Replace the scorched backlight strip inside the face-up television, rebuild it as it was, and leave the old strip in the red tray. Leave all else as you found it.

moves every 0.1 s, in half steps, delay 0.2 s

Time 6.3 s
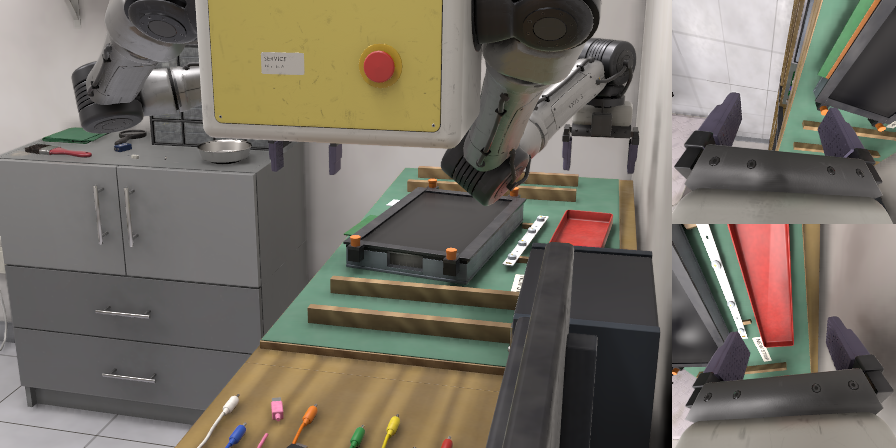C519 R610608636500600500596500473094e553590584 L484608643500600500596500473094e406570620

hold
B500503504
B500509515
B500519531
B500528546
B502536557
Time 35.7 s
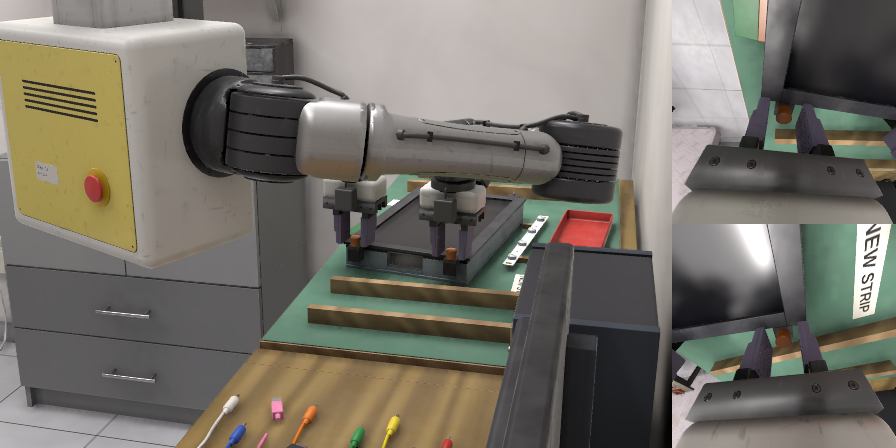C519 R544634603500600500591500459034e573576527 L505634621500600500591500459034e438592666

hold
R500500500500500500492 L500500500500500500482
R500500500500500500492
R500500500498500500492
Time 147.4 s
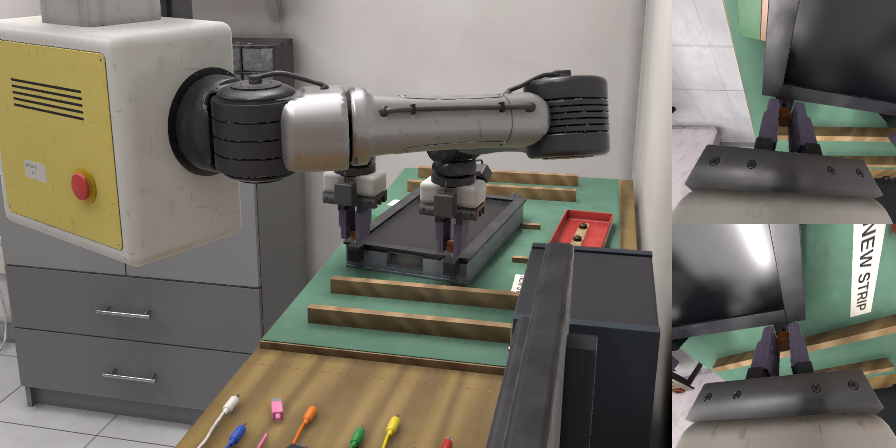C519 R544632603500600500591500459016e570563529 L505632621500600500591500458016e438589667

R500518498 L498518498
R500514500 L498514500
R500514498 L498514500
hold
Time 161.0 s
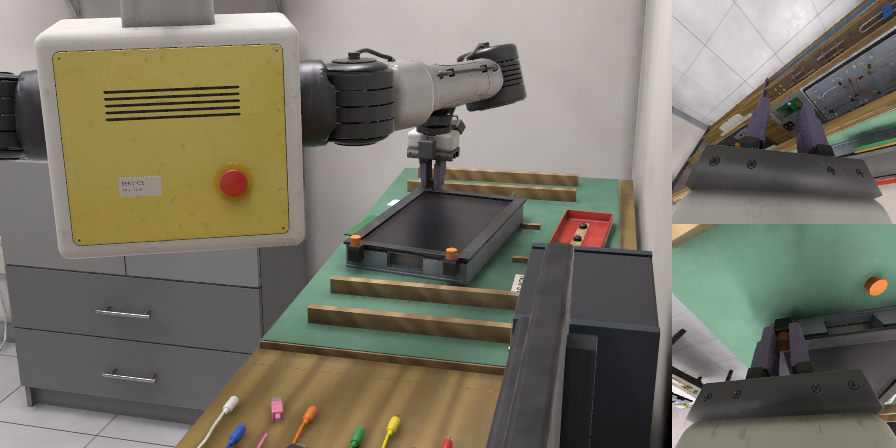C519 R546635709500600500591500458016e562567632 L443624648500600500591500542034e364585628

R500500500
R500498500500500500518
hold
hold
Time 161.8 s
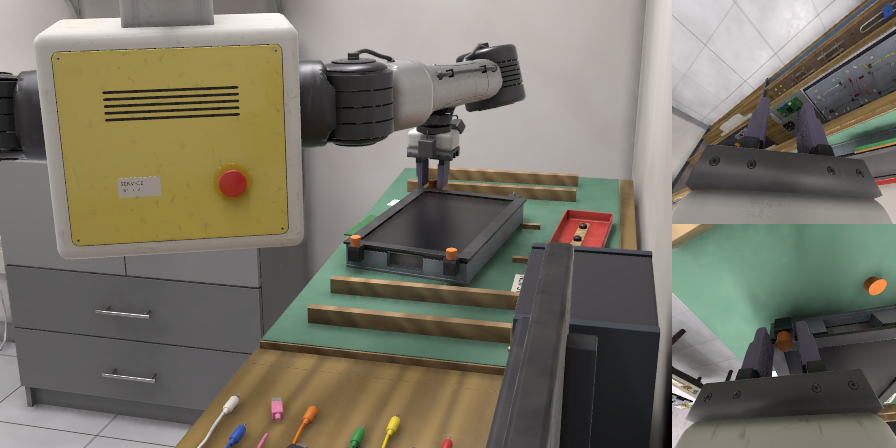C519 R546635709500600500591500458034e562567632 L442624648500600500591500542034e364585628

hold
R500492502
R500484500
R506472500
R516468497
R538476492
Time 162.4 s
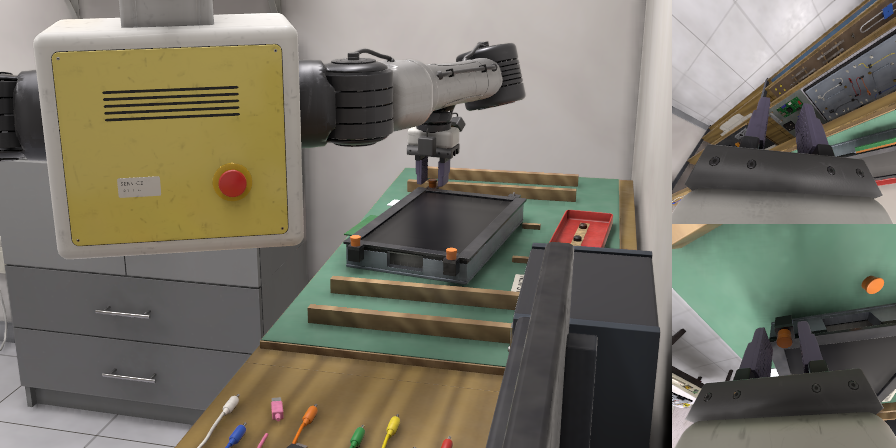C519 R546633709500600500591500458034e562566632 L442624648500600500591500542034e364585628

R559494485e523494483
R577512481e525502481
R583526480e523510479
R579538481
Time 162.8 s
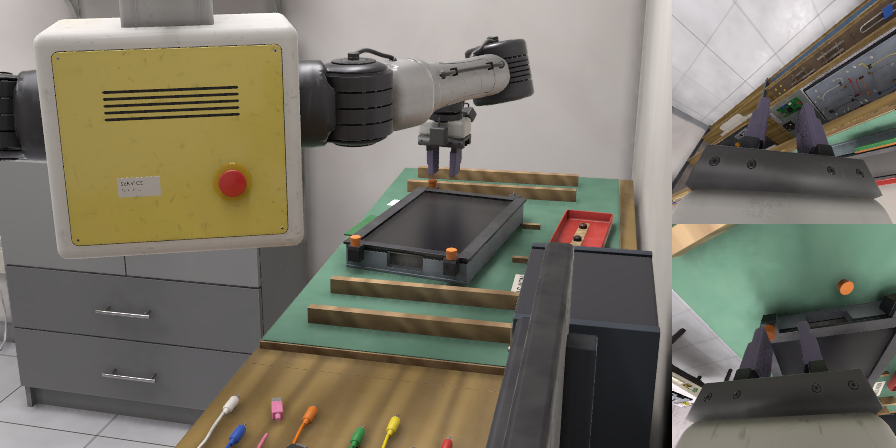C519 R553628708500600500591500458034e566564629 L442624648500600500591500542034e364585628

R567544485
R548542490
R528530495
R512516497
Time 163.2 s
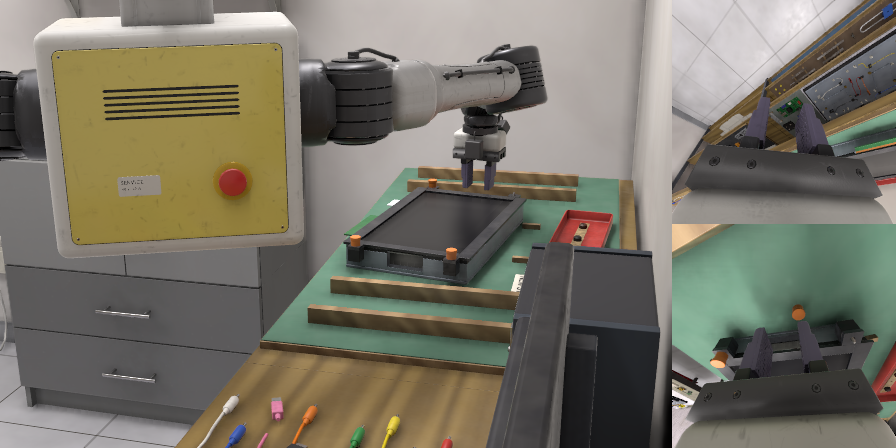C519 R570636704500600500591500458034e570568625 L443624648500600500591500542034e364585628

hold
R500500500
hold
hold
R500506500
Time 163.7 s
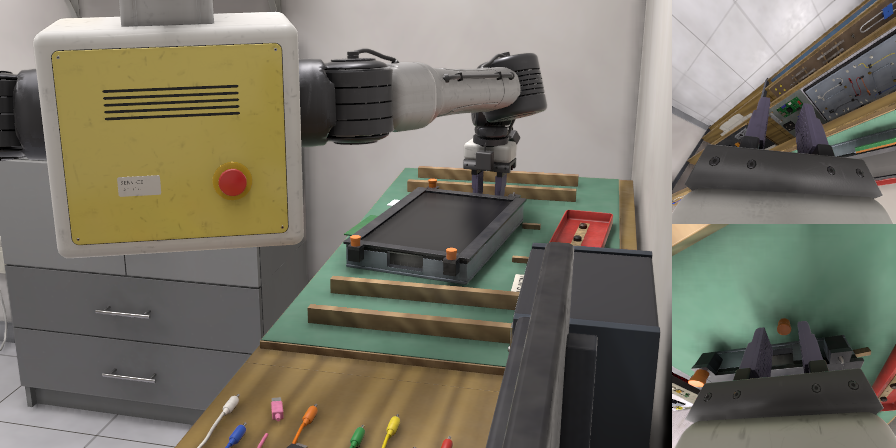C519 R574640703500600500591500458034e570570625 L442624648500600500591500542034e364585628

R500514500
R498524500
R498530500500500500473
R500526500
R500518500
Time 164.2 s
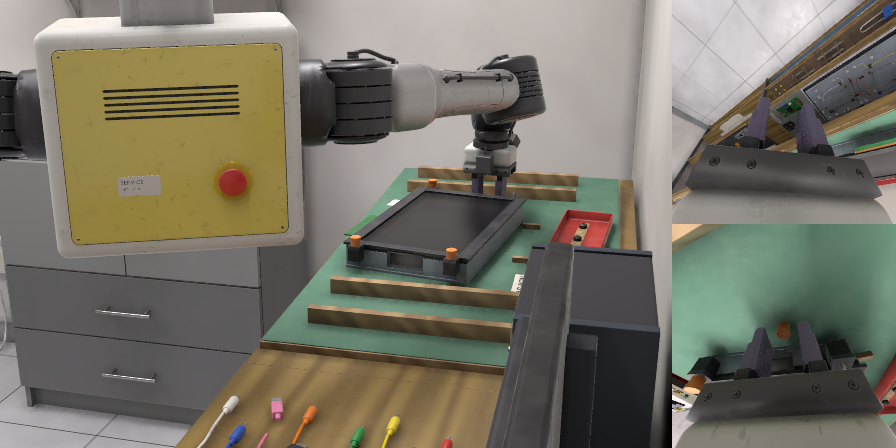C519 R574643703500600500591500458034e569572625 L443624648500600500591500542034e364585628

R500508500
hold
R500500500500500500492
R500500500500500500492
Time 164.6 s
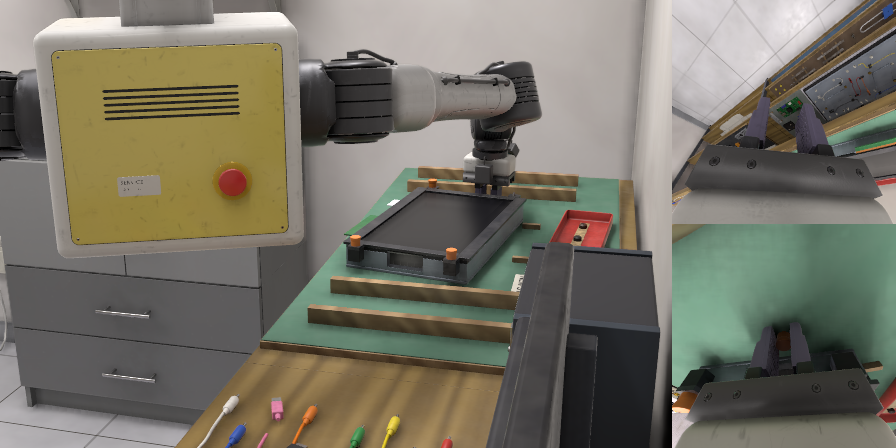C519 R574647703500600500591500458017e568574626 L442624648500600500591500542034e364585628

R500500500500500500492
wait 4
R500492498
R502480498
R508460494
R512444489
R521440479e531464475
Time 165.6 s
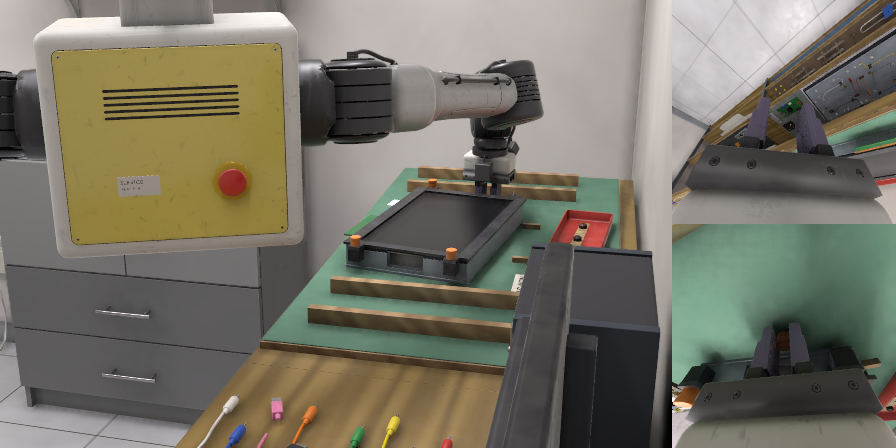C519 R574645703500600500591500458016e569573625 L442624648500600500591500542034e364585628

R529446469e537466464
R536462458e540476456
R540482456
R531496467
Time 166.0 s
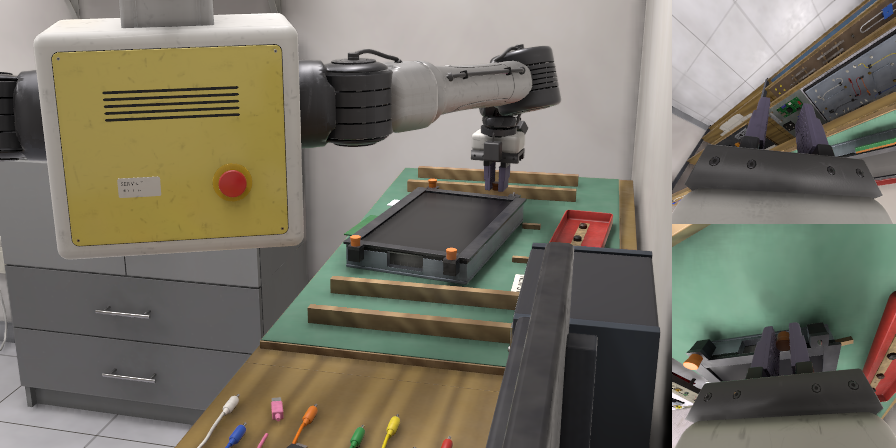C519 R578633699500600500591500458016e575566620 L442624648500600500591500542034e364585628

R517502481
hold
hold
R500502500
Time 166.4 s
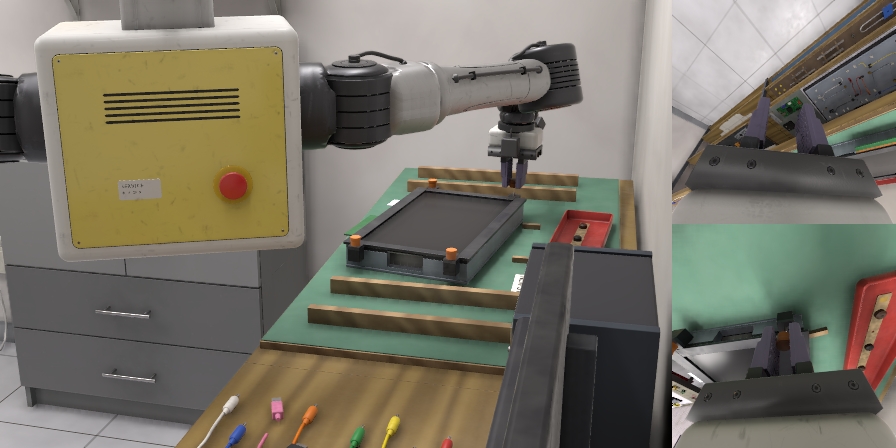C519 R585631692500600500591500458016e581565612 L443624648500600500591500542034e364585628

hold
hold
hold
R500502500
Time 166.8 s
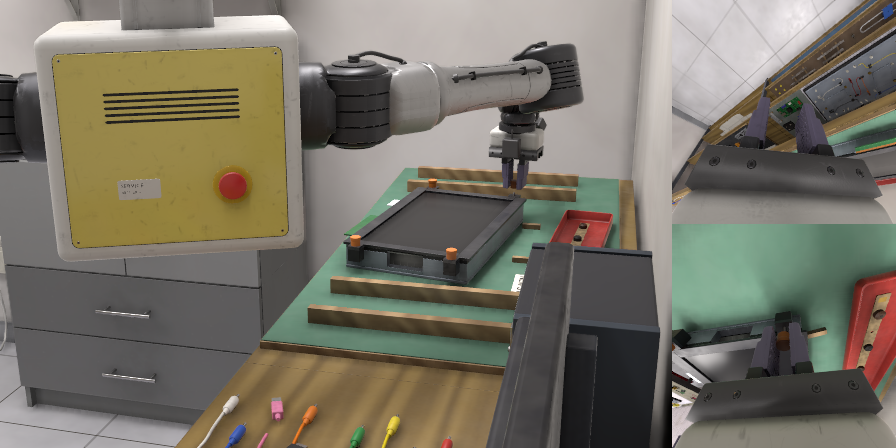C519 R585631692500600500591500458016e581565612 L442624648500600500591500542034e364585628

R500506500
R500512500
R498518500
R498518500
R498516500
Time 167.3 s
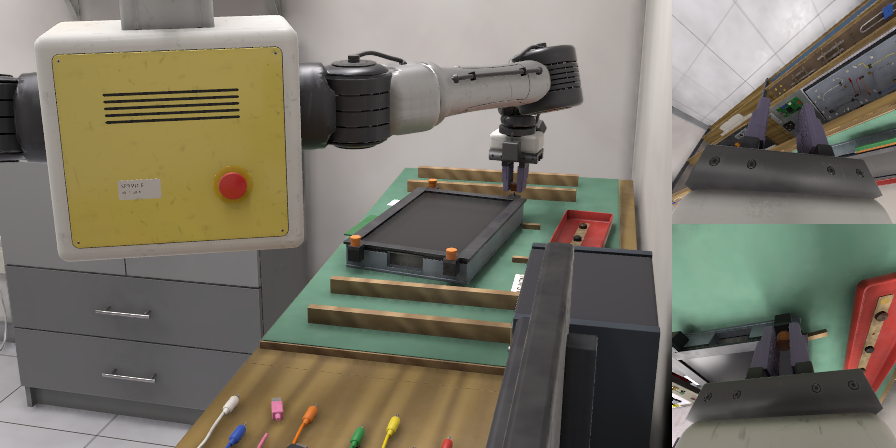C519 R585633691500600500591500458016e581565613 L442624648500600500591500542034e364585628

R500512500
R500514498
hold
hold
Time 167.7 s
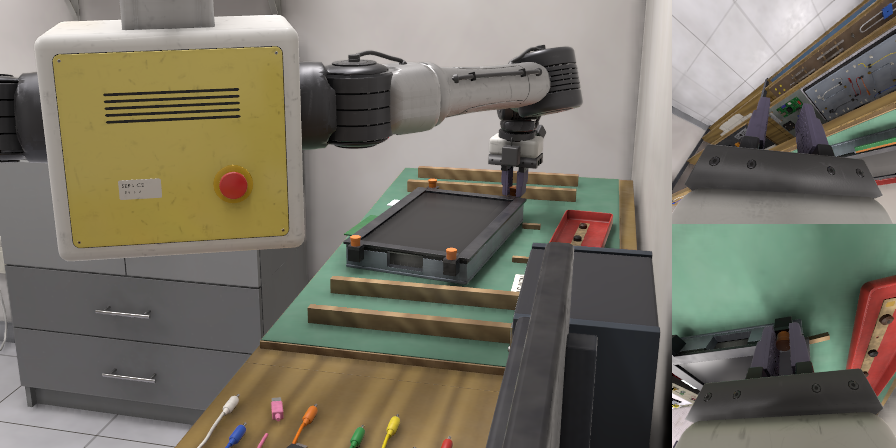C519 R585635691500600500591500458016e581566613 L443624648500600500591500542034e364585628

R498516498
R498518498
R498520498
R498524496
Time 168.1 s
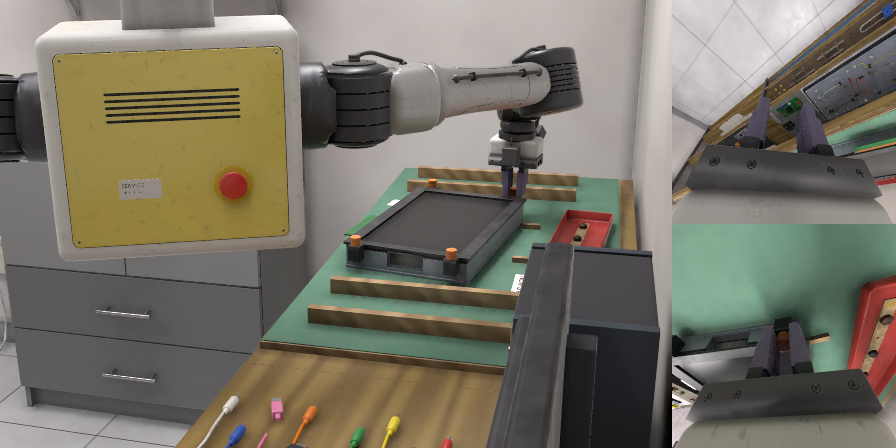C519 R585635691500600500591500458016e581566613 L443624648500600500591500542034e364585628

hold
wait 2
R498520496498500500500
R498516498
R498510498
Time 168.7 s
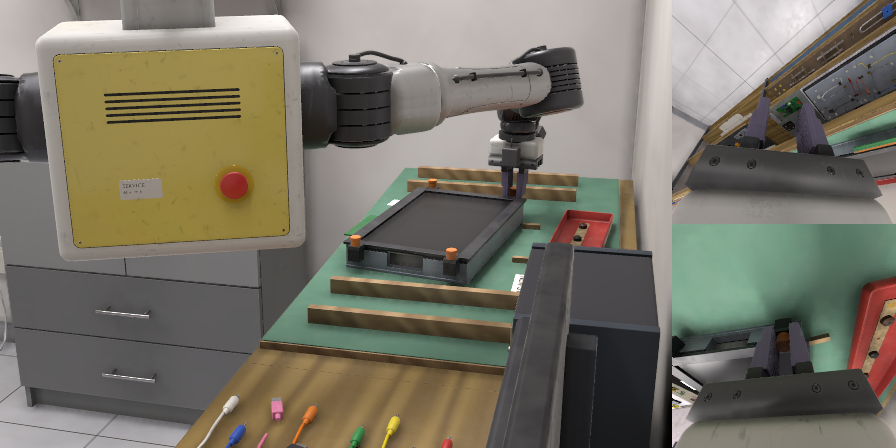C519 R585635691500600500591500458016e581566613 L443624648500600500591500542034e364585628

R500504500
R500500500
R500498500500500500518
hold
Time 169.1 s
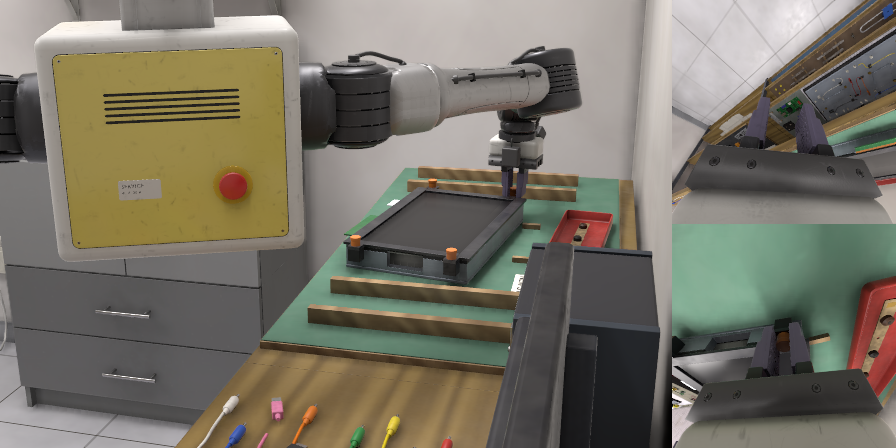C519 R585635691500600500591500458016e581567613 L442624648500600500591500542034e364585628

hold
hold
hold
hold
R500500500
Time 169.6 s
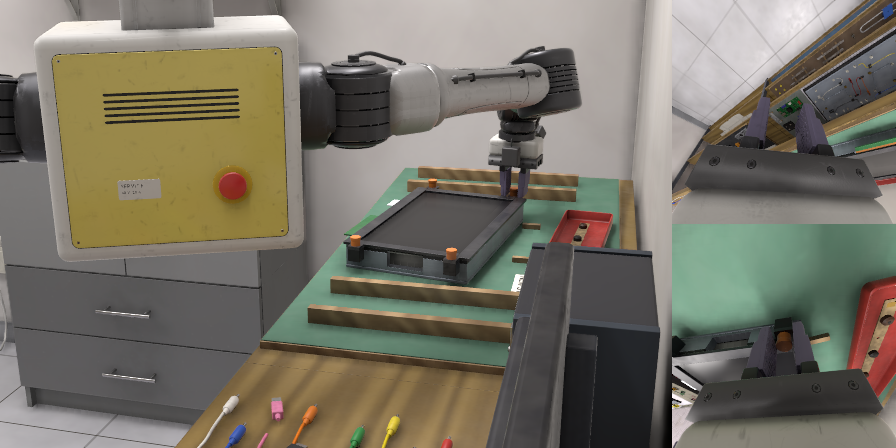C519 R585635692500600500591500458027e581566613 L442624648500600500591500542034e364585628

hold
hold
R500490500
R500478498
R496460492
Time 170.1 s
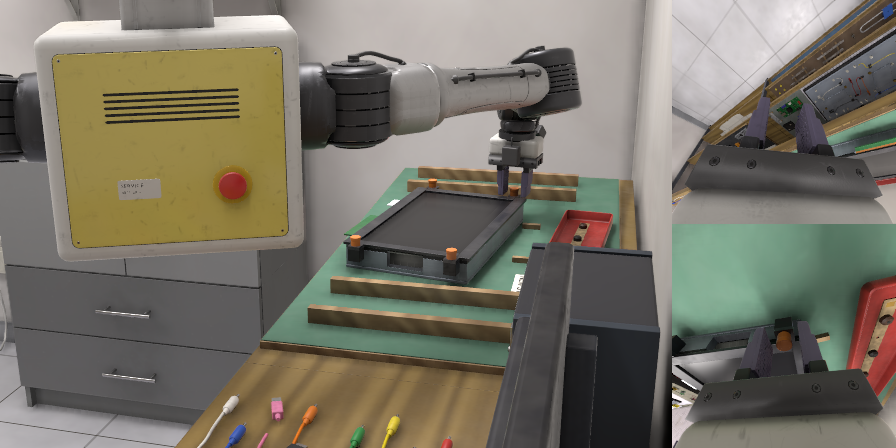C519 R585635692500600500591500458034e581566613 L442624648500600500591500542034e364585628

R489444482500500500526
R476436463e526474457
R468436443e534474445
R461440432
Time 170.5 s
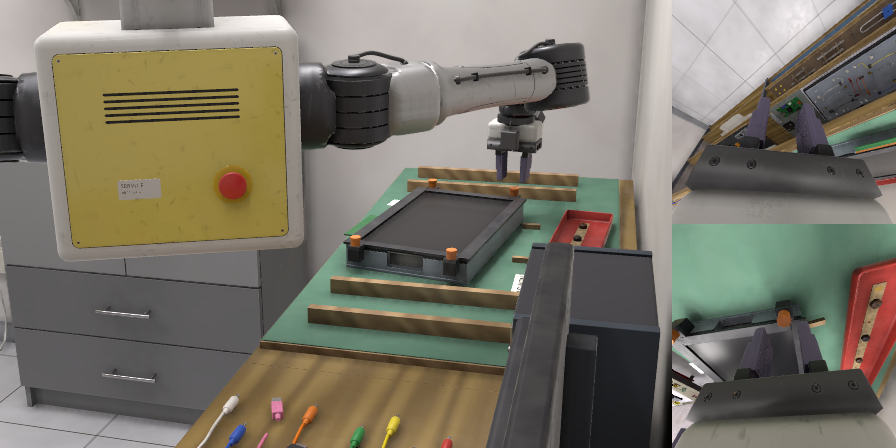C519 R583625689500600500591500458034e583564610 L442624648500600500591500542034e364585628

R461446432
R468458447
R479472467498500500500
R489486484
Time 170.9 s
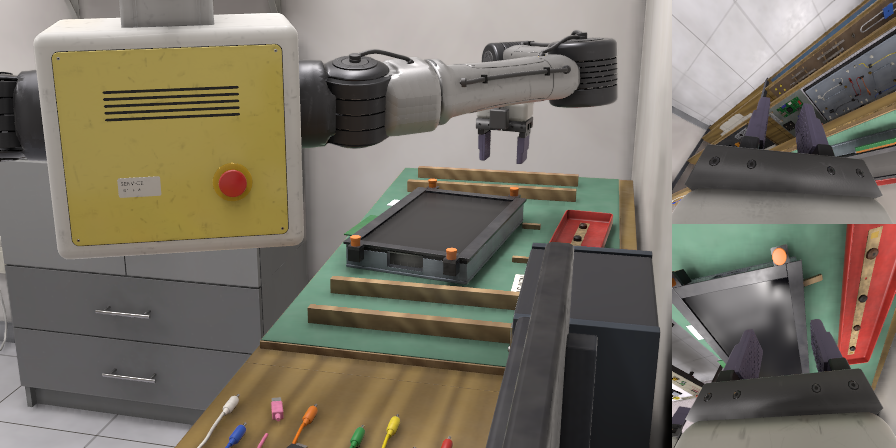C519 R575612675500600500591500458060e591560596 L442624648500600500591500542034e364585628

hold
hold
hold
hold
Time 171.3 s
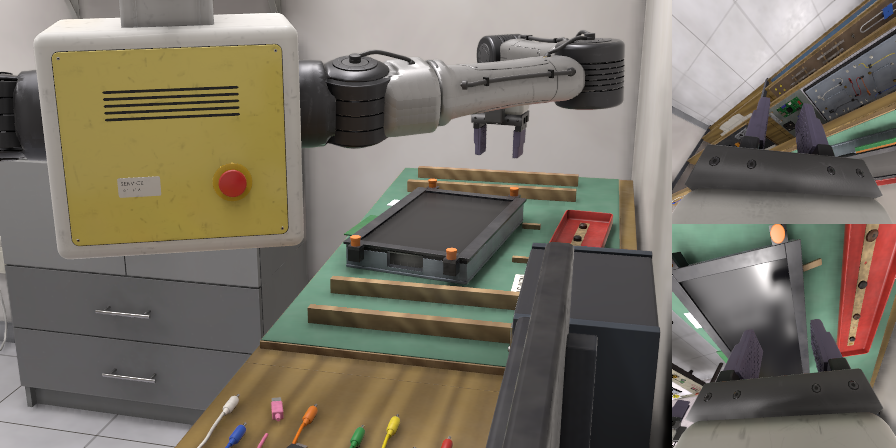C519 R573610672500600500591500458060e592559593 L442624648500600500591500542034e364585628

hold
hold
hold
hold
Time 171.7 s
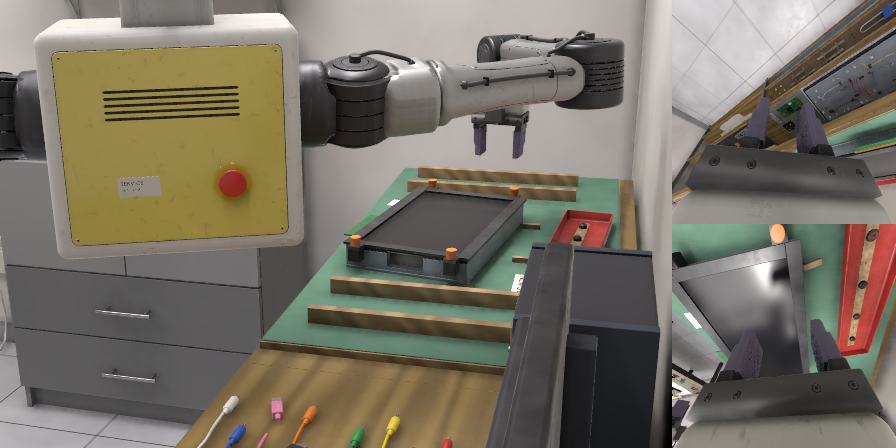C519 R573610672500600500591500458060e592559593 L442624648500600500591500542034e364585628

hold
hold
hold
hold
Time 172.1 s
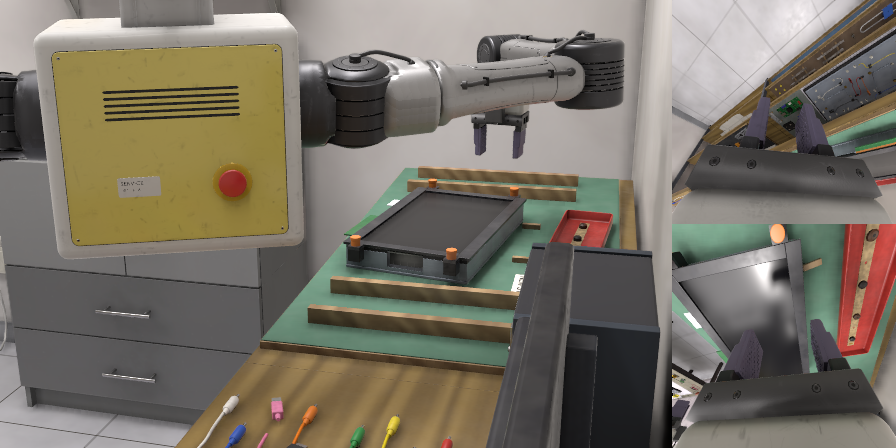C519 R573610672500600500591500458060e592559593 L442624648500600500591500542034e364585628

done
